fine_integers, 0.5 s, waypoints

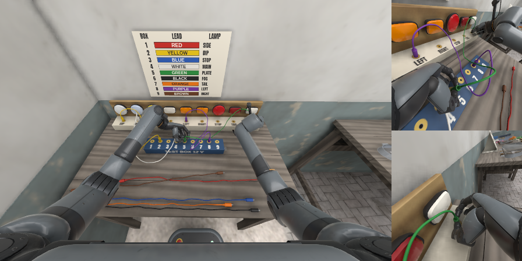R 718 -340 57, 70 16 -70, 10 -99 -12, 0, tips 17 35 107, 25 59 109, 6 45 63, -14 43 56. L 549 60 61, -63 -44 -64, -74 59 32, 0, tips 13 -40 106, 25 -60 109, 6 -45 63, -14 -43 56. Base. Head 0 49. Camera 124 0 631, 66 0 -75, 0 -100 0
71824,-33952,5712,-27633,-654,-11349,43,1669,3468,10700,2499,5850,10889,560,4471,6276,-1360,4313,5583,54930,5962,6057,11247,-19729,915,0,1348,-3999,10635,2513,-6016,10937,560,-4495,6320,-1361,-4335,5616,0,0,0,0,8495

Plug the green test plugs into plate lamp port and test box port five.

71886,-34029,5073,-27685,-611,-11237,0,2151,5490,9606,2398,3841,9388,560,4462,6274,-1358,4316,5576,55444,6262,5846,11324,-19702,884,36,1821,-4795,10275,2415,-5093,10359,560,-4493,6330,-1365,-4359,5641,0,0,0,19,8501
